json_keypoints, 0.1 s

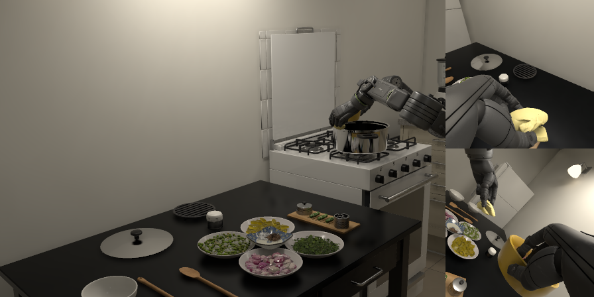R 598 -122 393, 28 40 -87, 51 71 49, 0, tips 17 37 102, 19 51 104, 4 40 105, -10 40 101, -23 50 91. L 616 100 388, 34 -53 -77, -76 -64 11, 17, tips 12 -18 105, 12 -60 105, 5 -36 60, -8 -34 54, -18 -33 48. Base. Camera 48 1851 728, 51 -83 -23, -86 -52 -4
{"right": {"points": [563.8, -169.6, 497.8, 592.4, -129.3, 388.0, 602.6, -115.1, 397.7], "thumb": [16.6, 37.2, 102.3], "index": [18.5, 51.3, 104.0], "middle": [3.7, 40.1, 105.2], "ring": [-10.2, 40.2, 100.9], "little": [-22.7, 50.0, 91.0]}, "left": {"points": [575.7, 164.2, 481.2, 602.2, 88.2, 390.2, 630.5, 111.8, 386.3], "thumb": [12.4, -18.5, 104.6], "index": [12.4, -59.9, 105.1], "middle": [5.1, -36.4, 59.9], "ring": [-8.5, -33.9, 53.5], "little": [-18.0, -33.4, 48.4]}, "base": [0.0, 0.0, 0.000]}

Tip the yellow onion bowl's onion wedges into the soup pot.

{"right": {"points": [564.8, -162.3, 498.5, 593.6, -122.7, 388.5, 603.7, -108.4, 398.1], "thumb": [10.3, 64.6, 85.2], "index": [17.2, 35.5, 96.8], "middle": [4.7, 23.3, 92.5], "ring": [-9.9, 37.4, 99.5], "little": [-22.4, 50.1, 91.0]}, "left": {"points": [576.9, 171.6, 479.6, 604.7, 96.1, 389.0, 630.2, 117.4, 385.2], "thumb": [12.6, -20.2, 103.7], "index": [12.6, -57.7, 104.6], "ring": [-8.5, -33.9, 53.4], "little": [-17.7, -33.5, 48.5]}, "base": [2.0, -6.2, -0.008]}
